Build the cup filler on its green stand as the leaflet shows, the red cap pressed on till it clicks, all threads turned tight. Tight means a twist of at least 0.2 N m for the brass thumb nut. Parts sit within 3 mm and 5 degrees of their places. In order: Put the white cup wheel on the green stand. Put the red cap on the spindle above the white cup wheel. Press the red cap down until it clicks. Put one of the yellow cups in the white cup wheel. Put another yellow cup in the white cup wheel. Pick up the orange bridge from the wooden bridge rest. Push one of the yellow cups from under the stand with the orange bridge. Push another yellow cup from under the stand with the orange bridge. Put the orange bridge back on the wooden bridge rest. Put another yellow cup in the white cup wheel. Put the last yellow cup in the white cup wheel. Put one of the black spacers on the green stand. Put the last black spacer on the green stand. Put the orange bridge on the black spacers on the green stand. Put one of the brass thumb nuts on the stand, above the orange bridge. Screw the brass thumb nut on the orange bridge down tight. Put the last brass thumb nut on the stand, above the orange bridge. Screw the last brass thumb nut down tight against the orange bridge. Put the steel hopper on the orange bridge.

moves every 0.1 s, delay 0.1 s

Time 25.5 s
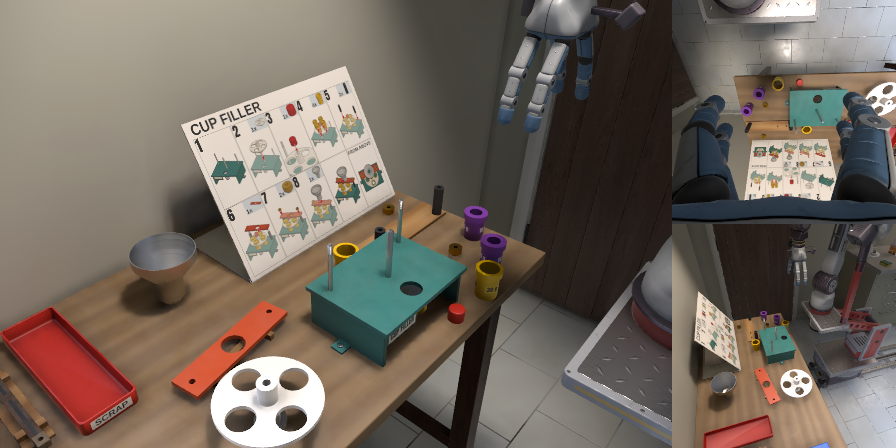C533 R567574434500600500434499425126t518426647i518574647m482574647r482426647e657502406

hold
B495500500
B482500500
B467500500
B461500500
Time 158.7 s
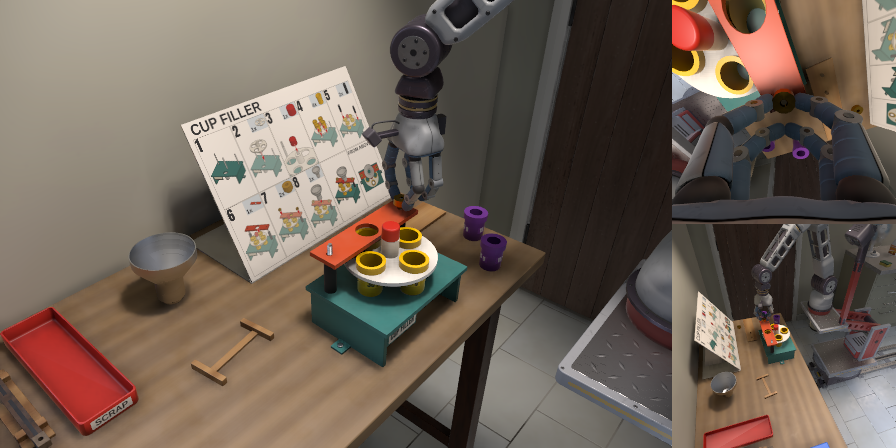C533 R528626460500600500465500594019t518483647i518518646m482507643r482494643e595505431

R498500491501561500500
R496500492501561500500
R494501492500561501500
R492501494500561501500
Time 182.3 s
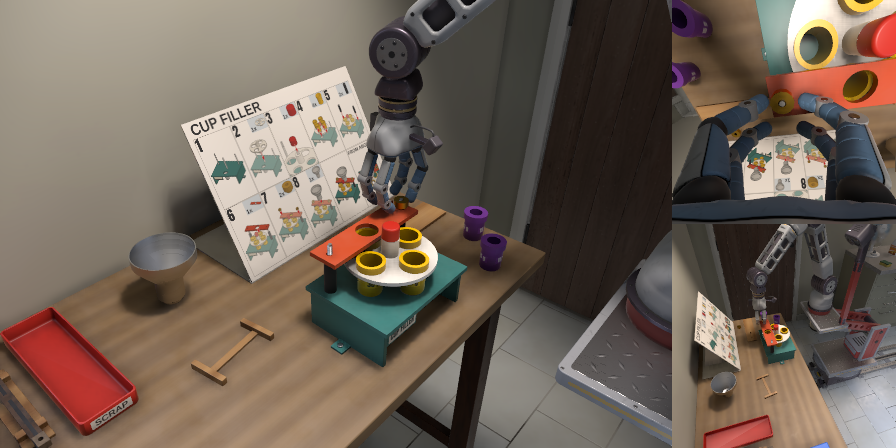C533 R520627462500600500428500431031t518476647i518524647m482523646r482477647e589507433

hold
Rt500502500i500498500m500499500r500502500
R500500500500502500500t500505500i500495500m500495500r500505500
R501500500500503500500t500505500i500495500r500505500
R501500501500506500500t500505500i500495500m500495500r500505500
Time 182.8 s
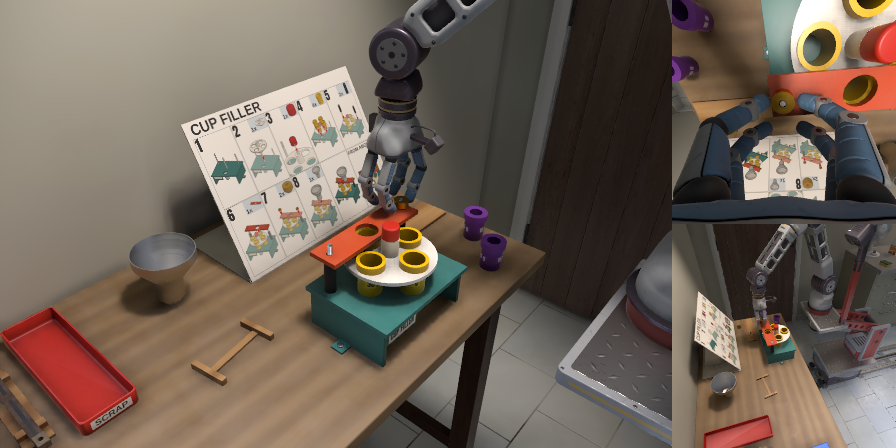C533 R520627462500600500429500430027t518478647i518522647m482522647r482479647e589507433

R501500501500511500500t500503499i500496499m500497499r500504499
R502500502500518500500t500511496i500484494m500486494r500515494
R504500502500527500500t500519491i500473487m500475488r500525487
R506499502500540500500t500522490i500471485m500474487r500525487
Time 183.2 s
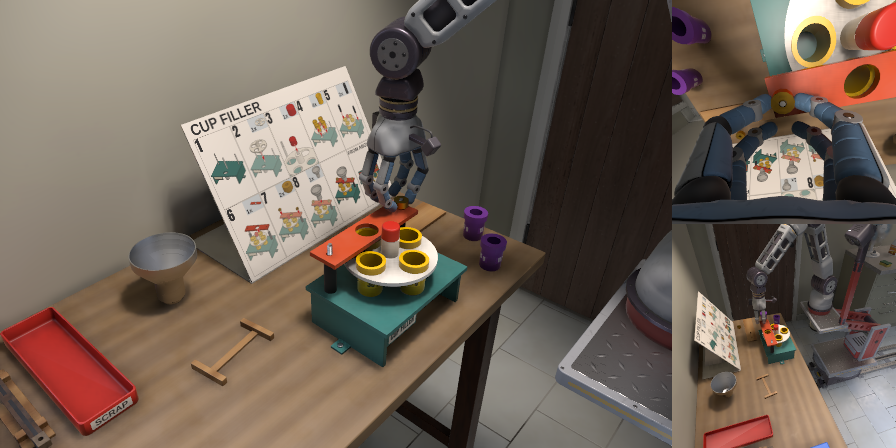C533 R520628463500600500419500441020t518481647i518517646m482514645r482486645e589507433

R508499502500551500500i500471486m500483492r500517492
R509499501500557500500t501520491i500472487m500486493r500515493
R509499499500558500500t501519492i500474488m500487494r500513494
R508499497500558500500t500517493i500476489m500488495r500511495
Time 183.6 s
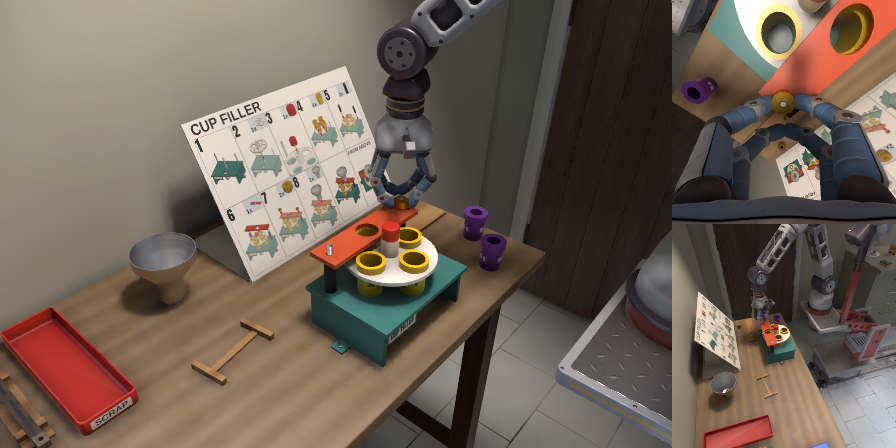C533 R523628463500600500400500504018t518483646i518517646m482506642r482495642e591506433

R507499495500558500500t500516494i500477491m500490496r500510496
R506499493500559500500t500515494i500479491m500491496r500509496
R505499492500559501500t501514494i500481492m500493496r500507496
R503500491500558501500t501513495i500482493m500494497r500506497
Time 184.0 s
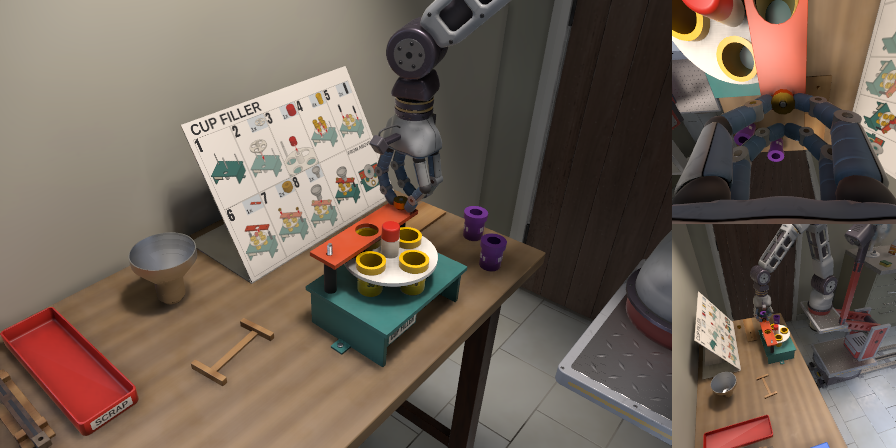C533 R527628462500600500436500577018t518482646i518517646m482506642r482495642e594505432

R501500491500558500500t500512496i500484494m500496498r500504498
R499499491500559500500t500511496
R497499491500559500500i500485494m500497499r500503499
R495500491500558500500
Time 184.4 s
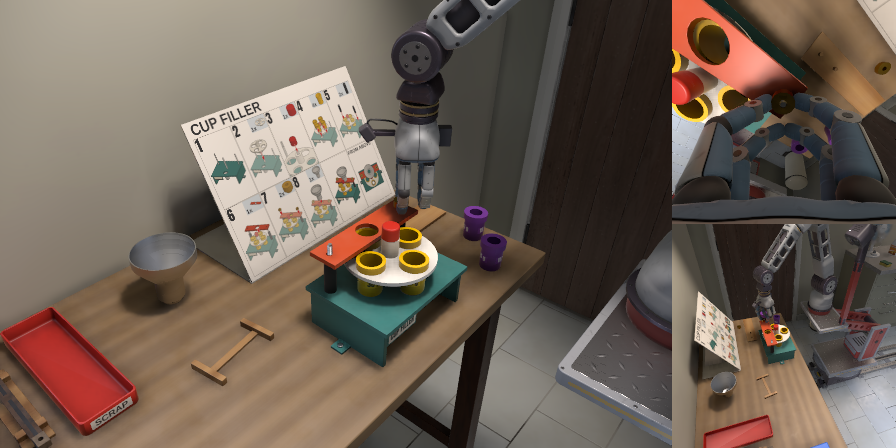C533 R528628458500600500514500599019t518482647i518517646m482506642r482494642e595505430

R494500492500558500500t501510496i500486495m500497499r500503499
R492499494501558501500m500498499r500502499
R491500496501558500500t500509497i500486495
R491500498500558500500
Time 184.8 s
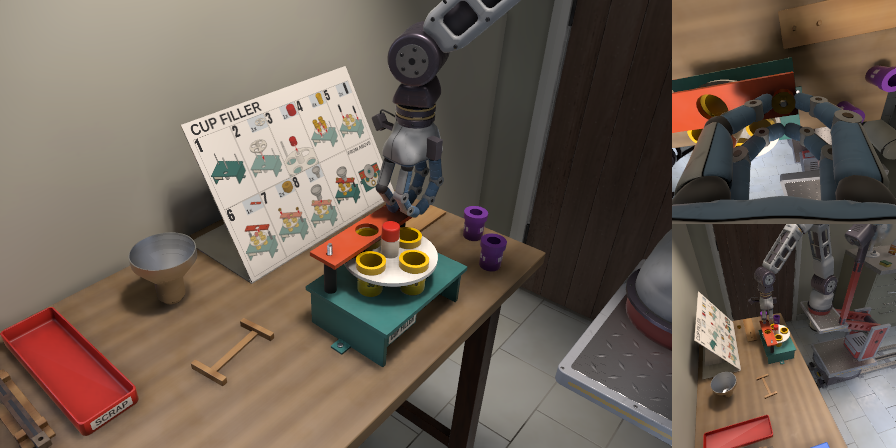C533 R526628455500600500583500556019t518482646i518518647m482507643r482494643e594505429

R491500499500555500500m500498499r500502499
R494499500500536501500
Ri500487496m500499500r500501500
R499500500500502500500t501508497
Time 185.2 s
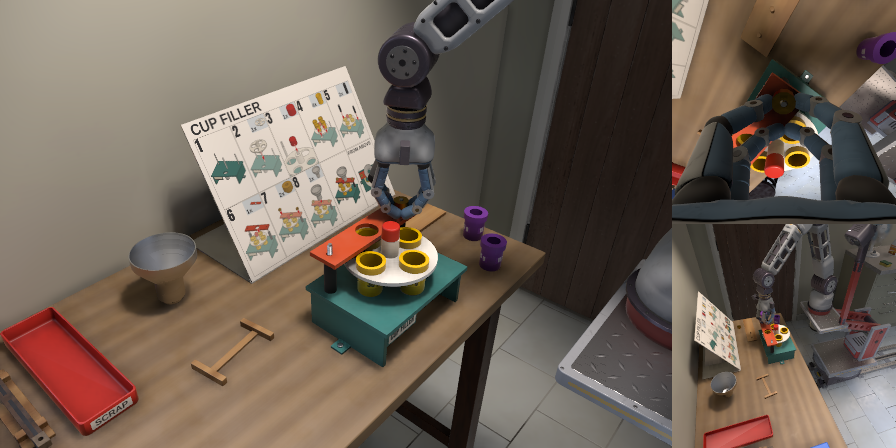C533 R523628454500600500599500489019t518483647i518518647m482507643r482494643e592506429

Ri500488496
Rm500500499r500500499
Rt500505498i500491497m500501500r500499500
R500500501500499500500t500502499i500497499m500500501r500500501
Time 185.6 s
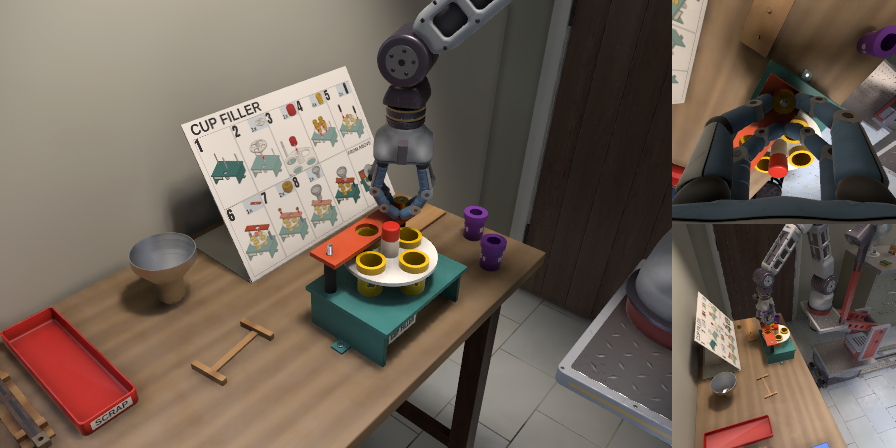C533 R523628454500600500599500487019t519483647i518518647m482508643r482493643e592506430

R501500501500496500500t500499500i500501500m500500501r500500501
R501500500500491500500
R503500500500485500500t500499500m500501500r500499500
R505500501500469500500t500499500i500501500
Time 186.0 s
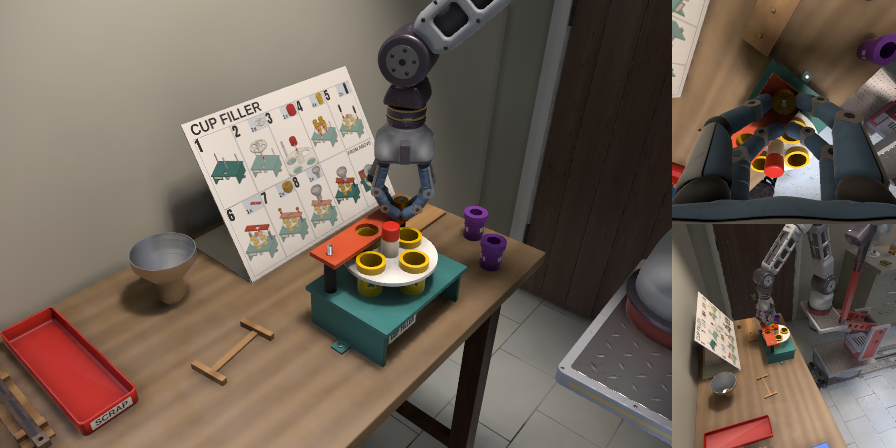C533 R523628454500600500600500495022t518481647i518520647m482508644r482492644e592506430

R507500502500454500500t500497500i500503500m500504500r500496500
R508500503500446500500t500494500i500506500m500510501r500490501
R508500504500444500500i500505499m500512502r500488502
R507500506500444500500t500498500i500501499m500510502r500489502
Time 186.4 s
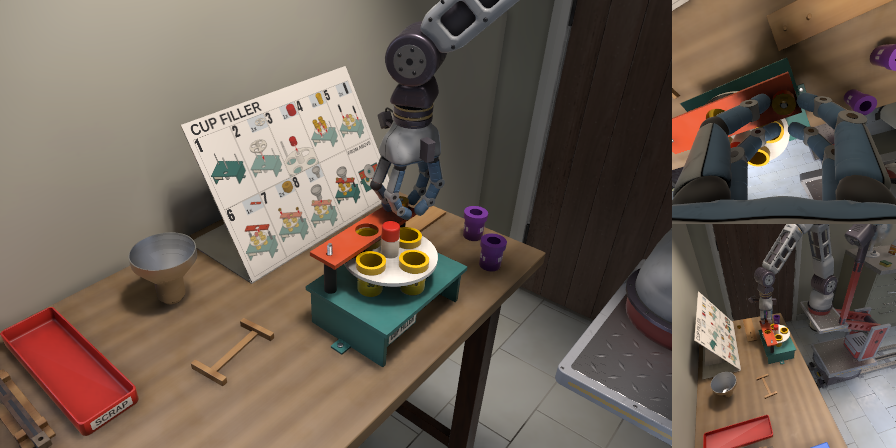C533 R526628455500600500582500557031t518477647i518524647m482514645r482486644e594505429

R505500507500444500500t500501500m500506502
R503500508500445500500m500504501r500496501
R502500508500445500500
R500500508500444500500
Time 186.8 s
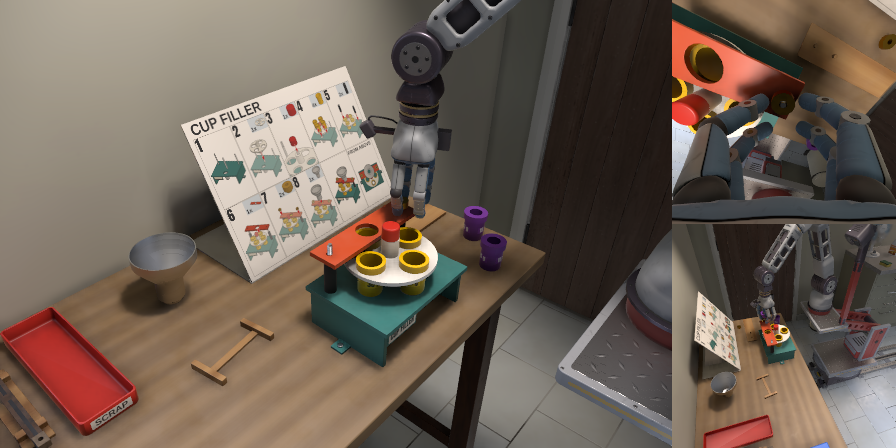C533 R528628458500600500518500598032t518476647i518524646m482522647r482478646e595505430

R498500509500444500500
R497500508500444499500
R496500507500444499500
R494500506500444500500
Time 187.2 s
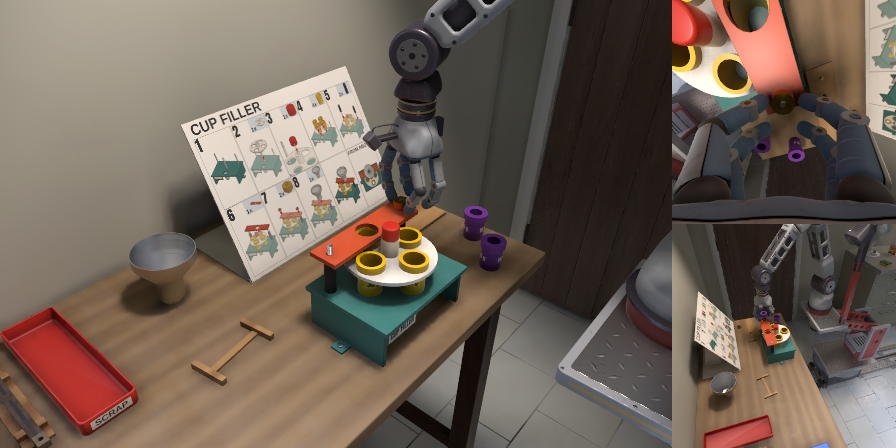C533 R527628461500600500441500581031t518477647i518524646m482523647r482477646e594505432

R493500505500444500500
R492500503500444500500
R491500502500444500500
R491500500500445500500
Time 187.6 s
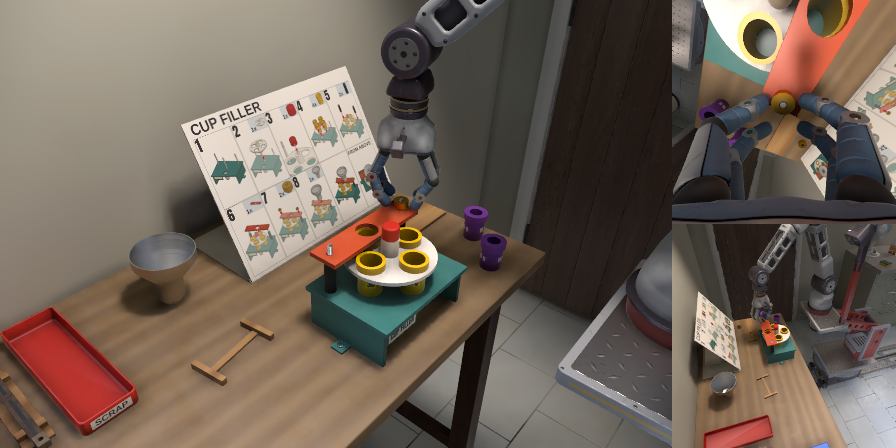C533 R524628463500600500401500514031t518477647i518524646m482523647r482477646e592506433

R492500499500448499500
R495500499500466499500
hold
hold
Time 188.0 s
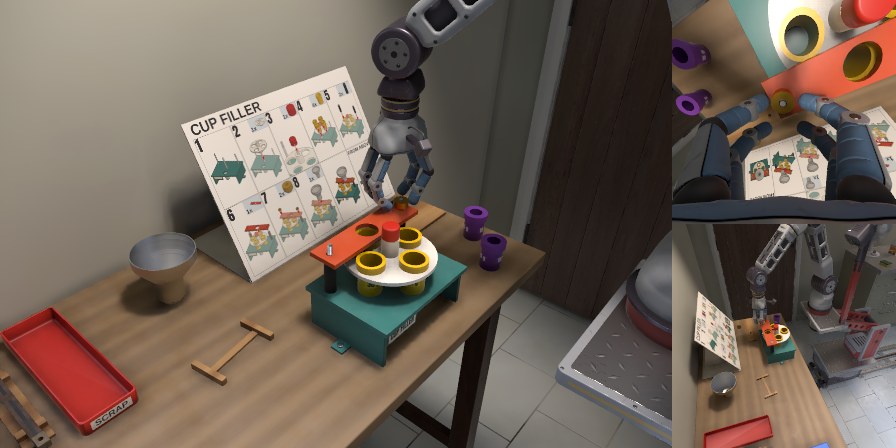C533 R521628463500600500410500457031t518477647i518524646m482523647r482477646e590507433

hold
R500500500500500500500t500504500i500497500m500496500r500503500
Rt500507500i500494500m500493500r500507500
R501500499t500505500i500491500m500495500r500505500
R501500499500502500500t500501500i500496500m500495500r500505500
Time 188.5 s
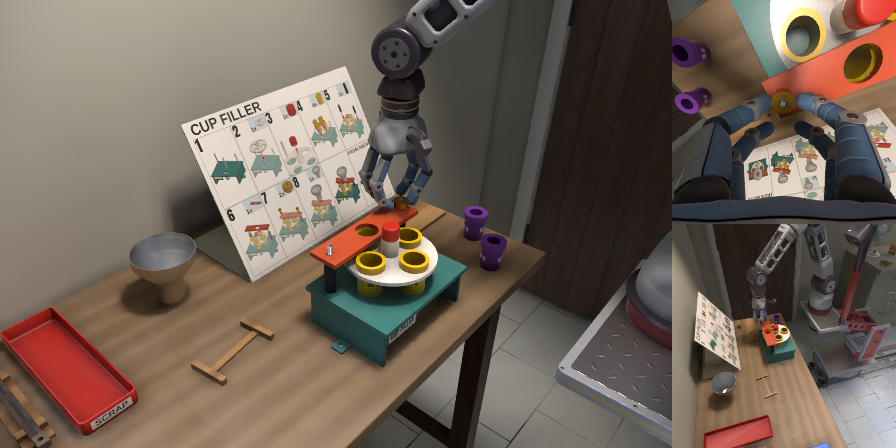C533 R521628463500600500410500456024t518481647i518520646m482519647r482481647e590507433

R501500500500506500500i500501500m500495500r500505500
R501500501500510500500t500508497i500491497m500491497r500508497
R503500501500516500500t500521491i500474488m500476488r500523488
R504500501500524501500t500530485i500460477m500465478r500534478
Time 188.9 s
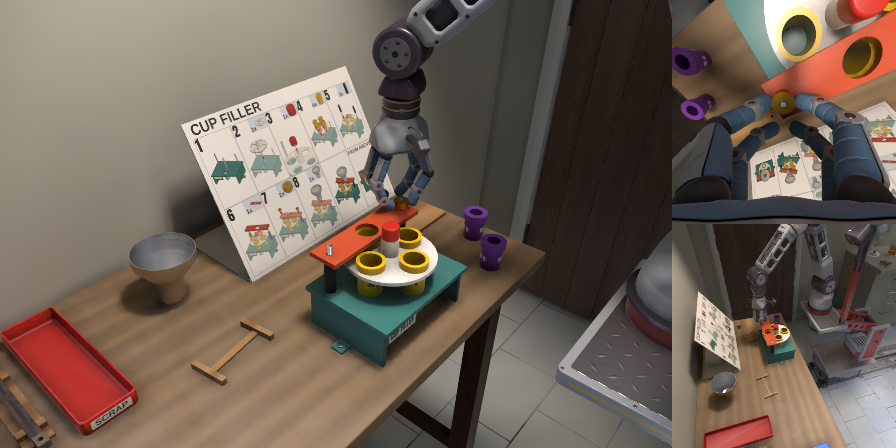C533 R522628463500600500406500466021t518481647i518519646m482511645r482489645e590507433

R506500500500539501500t500531483i500458474m500470479r500530479
R508500500500551500500i500458474m500472481r500528481
R508499498500557500500t500530484i500459475m500473482r500527483
R508499496500558500500
